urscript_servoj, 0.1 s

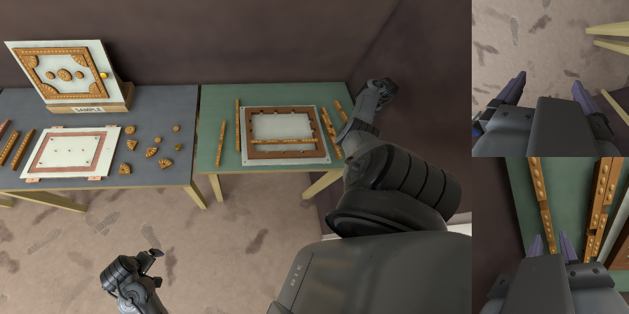R joints 2 45 91 40 36 -85 98, 0 -848 880, 0 1 -100, 71 70 1, 35. L joints 1 0 -12 95 2 -96 10, 431 168 827, 0 0 -100, 0 -100 0, 94. Torso joints 526. Base. Head -58 64. Camera 193 -53 1638, 24 -37 -90, -84 -54 0
servoj([0.0414, 0.7835, 1.5913, 0.7040, 0.6344, -1.4774, 1.7151]) # right
rq_move(159) # right
servoj([0.0159, 0.0002, -0.2065, 1.6568, 0.0408, -1.6721, 0.1658]) # left
rq_move(0) # left
set_torso([0.526])
set_base([0.000, 0.000, 0.0000])
set_head([-1.0053, 1.1156])

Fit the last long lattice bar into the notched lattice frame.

servoj([0.0487, 0.7981, 1.6223, 0.6535, 0.6059, -1.4182, 1.7305]) # right
servoj([0.0162, 0.0005, -0.2082, 1.6563, 0.0412, -1.6720, 0.1671]) # left
